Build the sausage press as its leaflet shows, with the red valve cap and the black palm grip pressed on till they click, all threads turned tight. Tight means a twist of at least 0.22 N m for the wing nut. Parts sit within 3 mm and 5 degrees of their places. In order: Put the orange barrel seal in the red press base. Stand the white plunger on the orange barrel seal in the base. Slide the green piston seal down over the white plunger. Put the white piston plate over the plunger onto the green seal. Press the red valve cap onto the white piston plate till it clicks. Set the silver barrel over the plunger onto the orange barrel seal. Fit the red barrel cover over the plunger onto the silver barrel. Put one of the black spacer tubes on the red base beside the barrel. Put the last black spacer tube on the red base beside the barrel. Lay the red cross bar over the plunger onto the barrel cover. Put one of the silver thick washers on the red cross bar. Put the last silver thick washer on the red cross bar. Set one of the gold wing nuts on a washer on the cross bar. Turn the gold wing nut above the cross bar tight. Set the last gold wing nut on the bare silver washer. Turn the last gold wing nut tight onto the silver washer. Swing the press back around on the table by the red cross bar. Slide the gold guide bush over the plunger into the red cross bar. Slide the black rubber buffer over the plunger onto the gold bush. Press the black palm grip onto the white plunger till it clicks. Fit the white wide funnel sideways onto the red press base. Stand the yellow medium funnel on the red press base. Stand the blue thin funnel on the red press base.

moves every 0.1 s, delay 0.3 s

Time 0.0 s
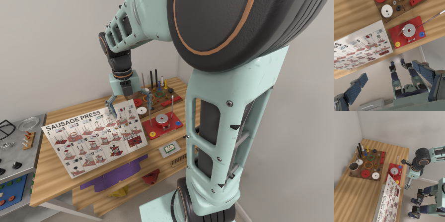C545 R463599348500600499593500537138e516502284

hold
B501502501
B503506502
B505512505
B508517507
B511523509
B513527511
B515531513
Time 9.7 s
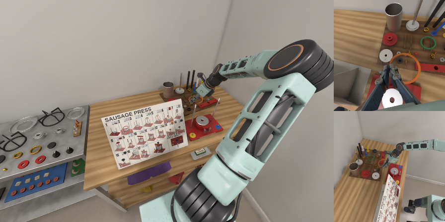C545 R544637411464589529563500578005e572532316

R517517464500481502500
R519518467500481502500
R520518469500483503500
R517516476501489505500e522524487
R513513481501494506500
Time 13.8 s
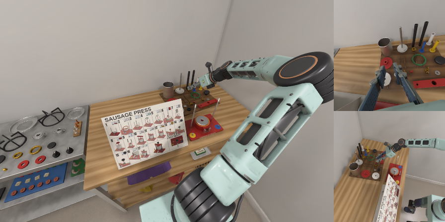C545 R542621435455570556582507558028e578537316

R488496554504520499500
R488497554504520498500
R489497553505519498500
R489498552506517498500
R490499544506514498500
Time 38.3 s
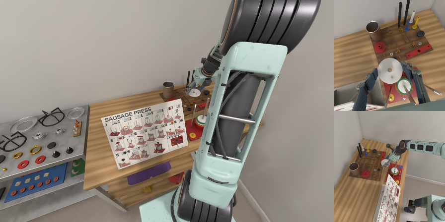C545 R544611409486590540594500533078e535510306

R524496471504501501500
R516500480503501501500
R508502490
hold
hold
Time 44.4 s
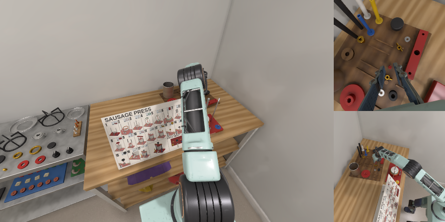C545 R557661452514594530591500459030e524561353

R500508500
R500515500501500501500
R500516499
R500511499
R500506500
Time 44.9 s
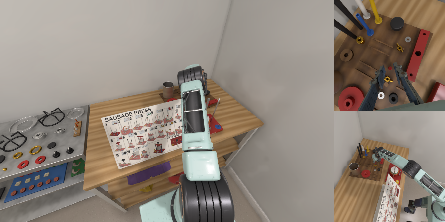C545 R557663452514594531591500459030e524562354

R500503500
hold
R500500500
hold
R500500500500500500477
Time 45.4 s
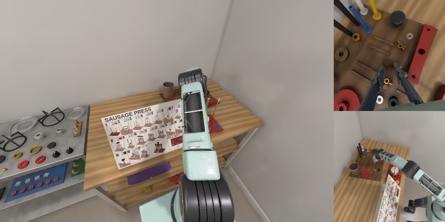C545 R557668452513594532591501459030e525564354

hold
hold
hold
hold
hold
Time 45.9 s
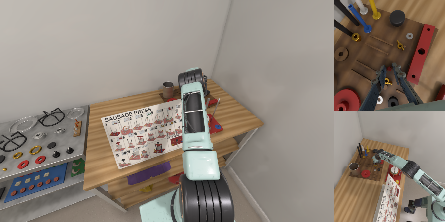C545 R557669452513594532591501459024e525565354

hold
hold
R501488498
R501475495499499500500
R502462488499498500500
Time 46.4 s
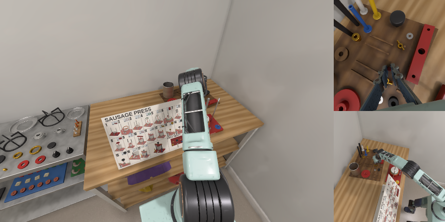C545 R557668452513594532591501459012e525564354

R503457481498495500500
R503453474498490501500
R502454469497486501500
R502457467497484501500
R501458467497483500500e508461470
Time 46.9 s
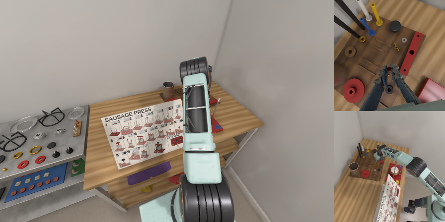C545 R558651446511594531594501465012e525552349

R502457467498483500500e507465469
R503455467498484500500
R504457466498486500500
R503459465499487501500
R503464461500488501500
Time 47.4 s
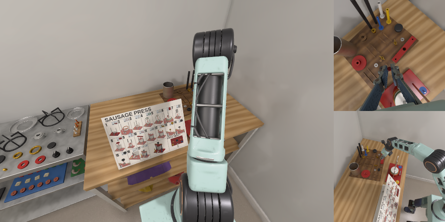C545 R559627428501595531600500494012e529528333

R504469457500489500500
R504473453500490500500
R503479451500492501500
R503490449500492501500
R503504452501492500500
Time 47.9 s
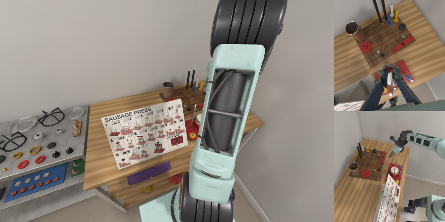C545 R561607408495595531599500517012e532512312

R502526464501493500500
R501543479500494501500
R500554491499495501500
R500555498500497500500
R500552502501498499500
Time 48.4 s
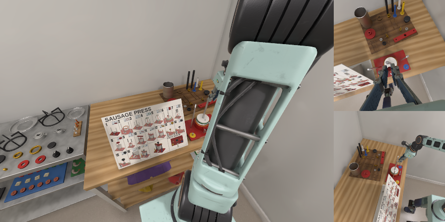C545 R562610385489594532595501530012e532504293

R499548504501498500500
R500538504500498500500
R500526503
R499512502
hold
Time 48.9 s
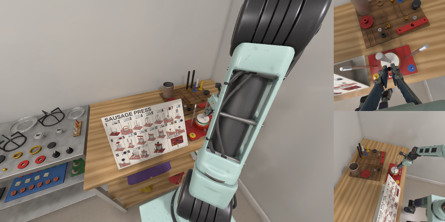C545 R562638384486594531593501536012e539510305

hold
hold
R501504500
R502508500
R502509500
R501508499
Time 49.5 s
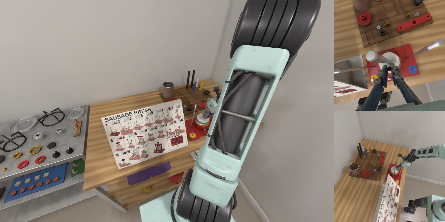C545 R562643385487594532593501536012e542513310

R500507499
R500508500
hold
hold
hold
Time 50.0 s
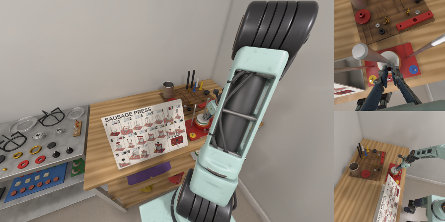C545 R563646385487594532593501536012e544515312

R500506500
R500511500
R500515500
R500518500
R500519500
hold
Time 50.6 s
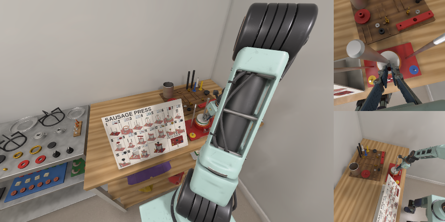C545 R563648385487594533593501536012e545515313

R500516500498500499500
hold
hold
R500511500
R500507500
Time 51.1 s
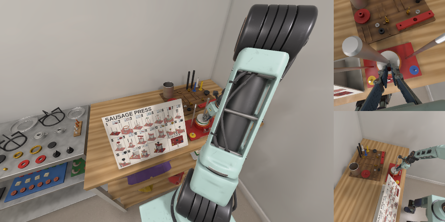C545 R563648386487594533593501536012e546516314

R500504500
R500500500
R500497500
R500495500
R500495500
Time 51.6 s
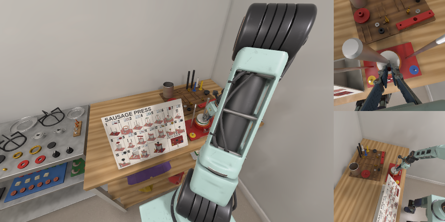C545 R563648385487594532593500536012e545515313

hold
hold
hold
R500504500
R500507500500500500510
hold
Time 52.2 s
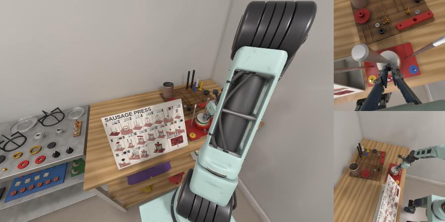C545 R562647385487594531593500537012e543515312

hold
hold
R499500500
R499490499
R500476499
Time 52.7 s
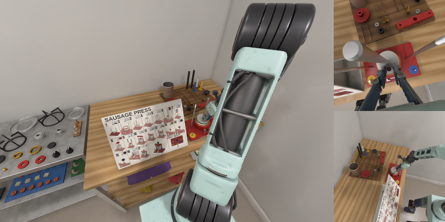C545 R563648385487594531593500536022e544515313

R501461498501500500500
R502452498501500501500
R502448498
R501447500501501501500
R498447504
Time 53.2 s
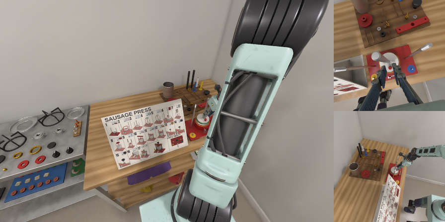C545 R563636384487594532593500536023e540511307

R493449510502502501540
R487458522504504501540
R481466533505505502540
R476480541505505502540
R474491546505505502540
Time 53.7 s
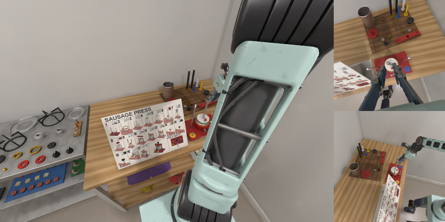C545 R561608387487593535594500534028e533505293

R473500546505505501540
R471506546505504501534
R471512544505503501500
R472516543504503501500
R472520542503502501500
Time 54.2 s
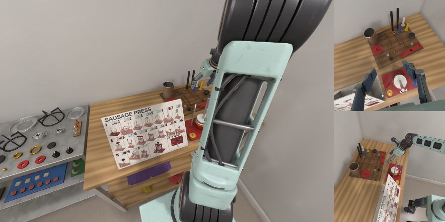C545 R548601409488589544597501525096e530506299

R472522542503502500500
R473523541504502500500
R473523541505502501500
R474522541505502501500
R474522542506502501500
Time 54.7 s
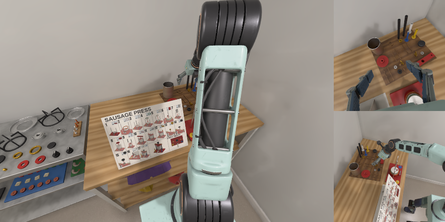C545 R532610432489587549598501520109e527515316

R474522543507502501500
R475521543507502501500
R475523543508502501500
R476524542508502501500
R477526539508503501500
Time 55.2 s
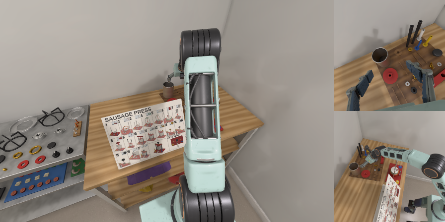C545 R517622455490582557599501517109e520528333

R479527535508503500500
R484524525507503500500
R490517516506502500500
R496509507
hold
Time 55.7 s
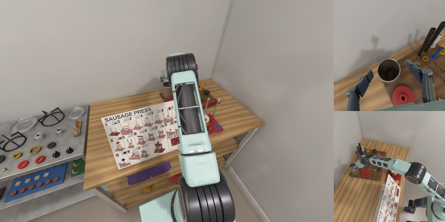C545 R504635475492574567599501512109e512547346

hold
hold
hold
hold
R501511500
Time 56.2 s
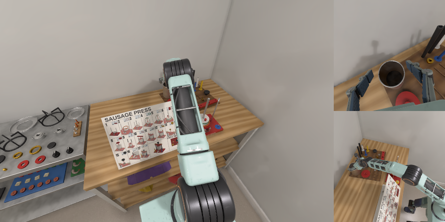C545 R503639478493571570599500511109e510553349

R501522500
R501524501
R500517501
R500508500
hold
hold
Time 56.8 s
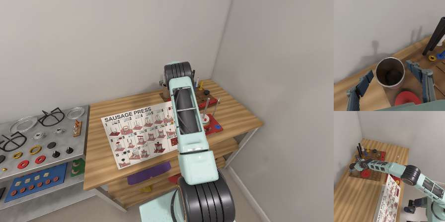C545 R503646478492571570599500511109e511556350

R500500500500500501473
hold
hold
hold
hold
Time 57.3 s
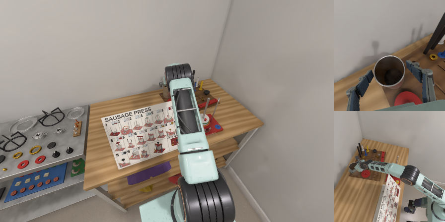C545 R503648478492571570599500511109e511558351

hold
hold
hold
hold
hold
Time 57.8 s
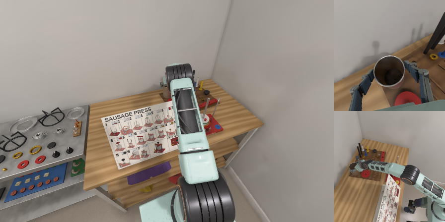C545 R503648478492571570599501511093e512558351

hold
hold
R502488500499498499500
R505474501499494499500
R508456501500490500500e523480494
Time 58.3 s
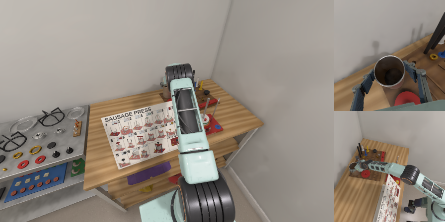C545 R503648478492571570599501511092e512557351

R511448497499486500500e529478492
R512446491499483500500
R513451483499482500500
R514456473500481500500
R515460465499481499500
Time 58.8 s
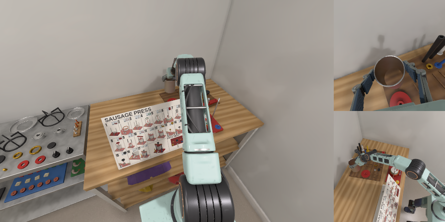C545 R506630477481573566596501527092e520551348

R515464461499482499500
R515466458498483499500
R516468456498484499500
R516467455498484499500
R516468454498485498500
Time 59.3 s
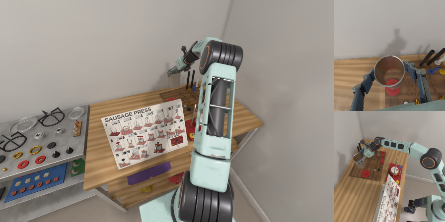C545 R514609461461574555582500558092e538537338

R516470455498486498500
R517472455498486498500
R519473454498485498500
R522476454498485498500
R524479454498485499500
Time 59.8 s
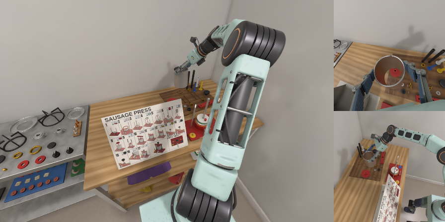C545 R523594439451577541565500576092e547524324

R528483454499484499500
R532487455499483499500
R535494457499484500500
R538501460499484500500
R538511464500484501500
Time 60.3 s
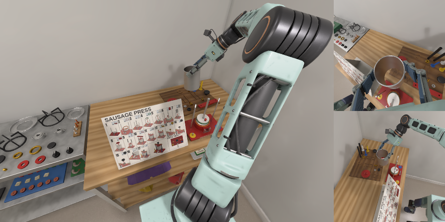C545 R537581413444580523538500592092e552518312

R536521468500484502500
R530535474499485504500
R522545482499487504500
R512552491500489505500
R506554496500491505500
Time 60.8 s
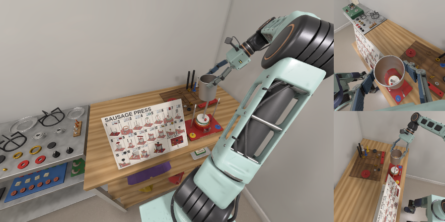C545 R557587393438578506509500600092e562521309

R501552500500494504500
R499548502500495503500
R497538502500497503500
R498525503500498503500
R499511501500499501500
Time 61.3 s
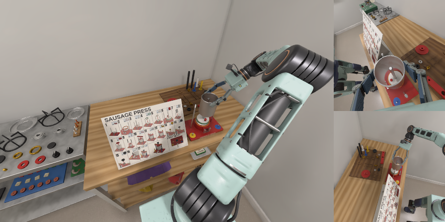C545 R561615390431572495492500600092e573534317

hold
R500499500
hold
hold
R500504500
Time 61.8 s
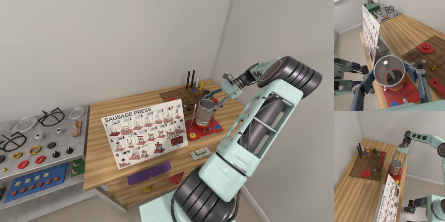C545 R560624391429570492489500599092e577542322

R500508500
R501510500499500500500
R501509500
R500509500
R500509499
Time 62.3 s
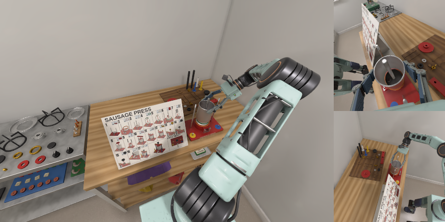C545 R560627391429570492489500599092e577543322

R500509499
R500508500
hold
R500500500
hold
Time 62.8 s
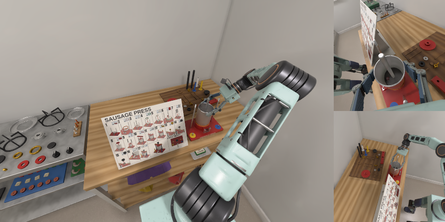C545 R561633391429570492490501599092e578546323

hold
R500500500500500500510
hold
hold
hold
R500494499500501500500
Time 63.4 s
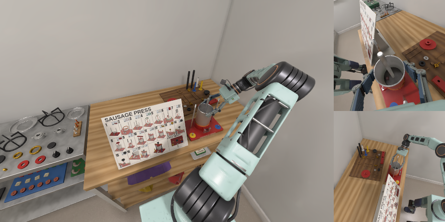C545 R560633391429570492489501599095e578546324

R499482499500503500500
R496471501500507499500
R492464505500512498500
R488466513500516497500
R485473521500518496500
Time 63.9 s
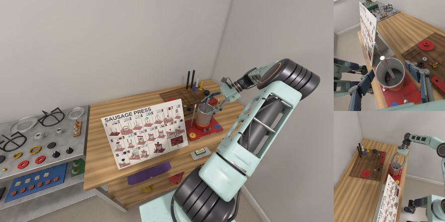C545 R560628391429570494493501600102e578544322

R480482526500518496500
R477489529499518496500
R475495530499518496460
R473500530499518496460
R471503530498518496460
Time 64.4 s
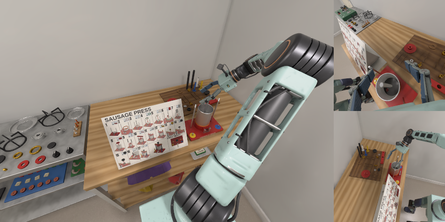C545 R552614401436575515524501597102e569528315

R471506530498518495460
R470508531498518495468
R469510530498518496500
R470514529497518496500
R472517528496518495500
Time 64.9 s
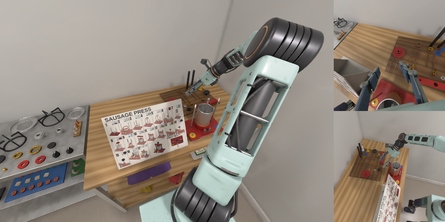C545 R536615417450581531555501584058e556522317

R473521526496518495500
R473526525496518495500
R477531523495517496500
R479536522494517496500
R484539521494518496500
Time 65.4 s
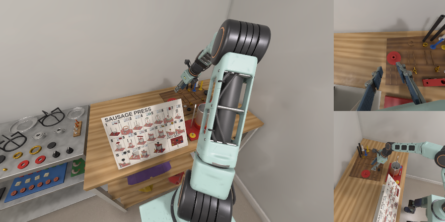C545 R521625432469587539579501561048e540523325

R489539521495518497500
R495541522496518498500
R499541522496518499500
R502536518497516499500
R503527513499512499500
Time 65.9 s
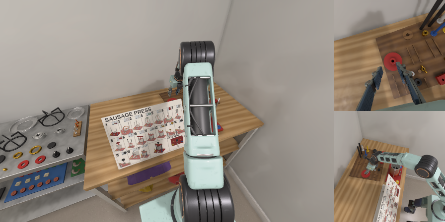C545 R512644444487593536595501532048e521536340

R503517508500507500500
R501507504500503500500
R501501501
hold
hold
